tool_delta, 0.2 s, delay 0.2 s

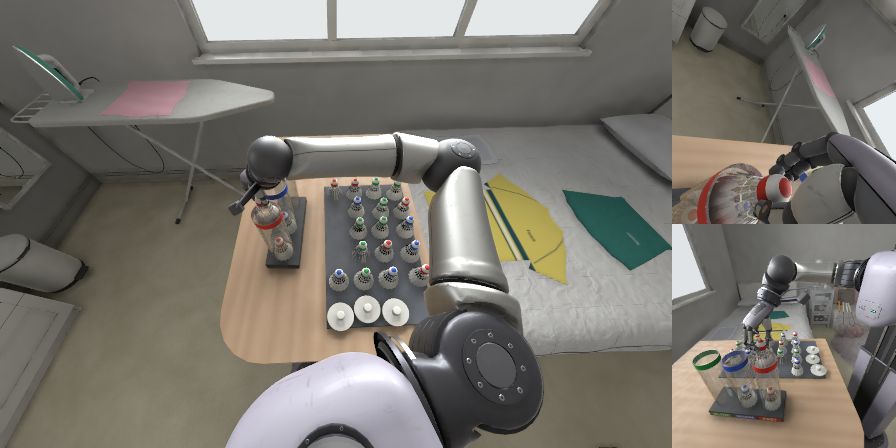R -180 420 337, 0 100 0, -70 0 72, 21, tips 13 21 105, 20 55 105, 5 55 106, -9 34 53. Base. Head -21 57. Camera 734, 0 84 54, 100 0 0

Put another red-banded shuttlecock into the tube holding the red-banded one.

R501499545499498500485t500504499i500499500m500498499r500500500 B500500500
